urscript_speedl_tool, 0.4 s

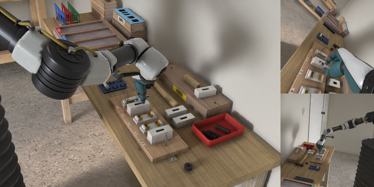R 14 612 900, 8 99 7, -28 -5 96, 2, tips 15 35 124, 16 58 126, 6 45 63, -10 43 56, -22 42 51. Base. Camera 1504, 1 55 83, 100 -1 0

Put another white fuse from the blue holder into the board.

speedl(in_tool([-0.007, -0.067, 0.048, -0.05, -0.01, -0.38]), a=5)
rq_move(255)
set_thumb([0.000, 0.000, 0.000])
set_index([0.000, 0.000, 0.000])
set_middle([0.000, 0.000, 0.000])
set_ring([0.000, 0.000, 0.000])
set_little([0.000, 0.000, 0.000])
set_base([0.000, 0.000, 0.000])
